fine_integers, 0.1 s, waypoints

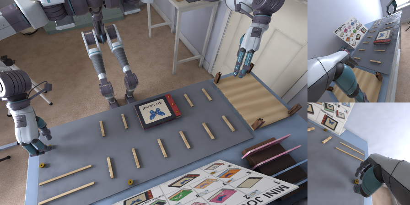R 702 -391 845, -1 -1 -100, 97 -26 -1, 24, tips 22 35 153, 34 80 154, 9 80 155. L 733 490 941, -1 0 -100, -72 69 0, 119, tips 22 14 152, 30 -130 154, 6 -130 154. Base. Camera 1129 -100 1449, -56 23 -80, 41 91 -3
70186,-39069,84463,-24898,-19131,168,2442,2152,3544,15317,3372,8021,15450,908,8032,15468,73295,48990,94102,12269,-28861,-32,11900,2154,1357,15193,2991,-12961,15360,581,-13013,15447,0,0,0

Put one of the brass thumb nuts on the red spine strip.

70116,-38954,84128,-24846,-19193,149,2452,2165,3516,15322,3329,8085,15505,913,8052,15476,73251,48920,94183,12271,-28864,-32,11900,2154,1357,15193,2991,-12961,15359,581,-13013,15447,-8,15,3
